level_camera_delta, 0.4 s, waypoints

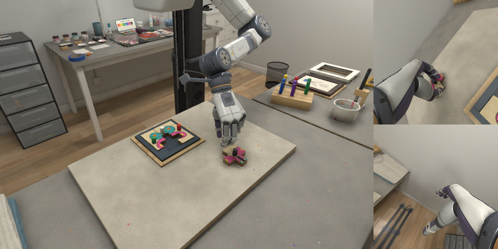R -482 -69 762, 0 100 0, -75 0 -66, 96, tips 15 -12 123, 21 106 124, 4 106 125, -13 107 122, -28 104 102. L 99 422 535, 0 100 0, -34 0 94, 25, tips 15 -27 124, 24 -67 125, 7 -67 125, -10 -40 66, -21 -39 59. Camera 509, -1 57 82, 100 2 0

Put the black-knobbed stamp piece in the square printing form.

R500500500 L537507482499517500499t500500500i500500500m500500500r500500499l500500500
